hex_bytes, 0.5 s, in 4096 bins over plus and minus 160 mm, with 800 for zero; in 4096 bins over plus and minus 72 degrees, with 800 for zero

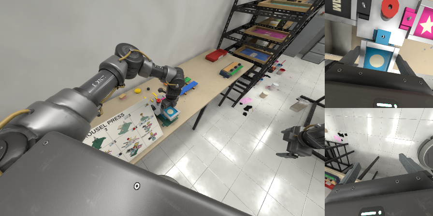R 590 525 193, 24 94 24, -48 33 -81, 110. L 39 607 477, -10 99 13, 77 0 64, 99. Base. Head 20 52. Camera 728, 0 78 62, 100 0 0

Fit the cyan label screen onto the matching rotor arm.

8008008008008008000007E87FD85B7FE81E8002FB800800800800800
